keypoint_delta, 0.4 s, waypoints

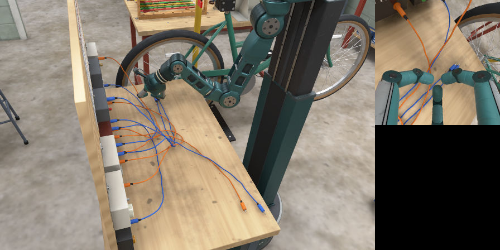R -135 812 1125, -31 81 49, 76 -10 64, 16, tips 0 -16 136, 14 8 136, -14 8 137. Base. Camera 938, 3 66 75, 100 -5 0

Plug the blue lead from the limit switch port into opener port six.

R507582570543512509534502503t500500500i500500500m501500500
